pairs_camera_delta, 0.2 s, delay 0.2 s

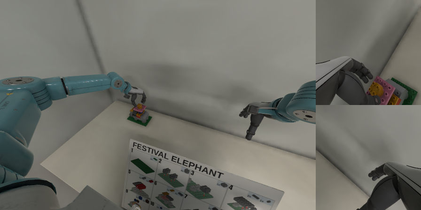R 344 77 412, 0 76 65, 40 -60 70, 96, tips 15 -12 123, 21 106 124, 4 106 125. L -121 -10 680, 0 76 65, -69 47 -55, 41, tips 14 -19 124, 24 -75 125, 6 -75 125. Base. Camera 586, 0 -76 -65

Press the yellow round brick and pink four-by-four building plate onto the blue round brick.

R: position x=+0 y=+0 z=+0 | L: position x=+15 y=-14 z=+8 rotation rx=-0.1 ry=+0.0 rz=+0.0 thumb thumb_x=+0 thumb_y=+1 thumb_z=+0 index index_x=+0 index_y=+0 index_z=+0 middle middle_x=+0 middle_y=+0 middle_z=+0 | base forward=+0 left=+0 turn_left=+0.0
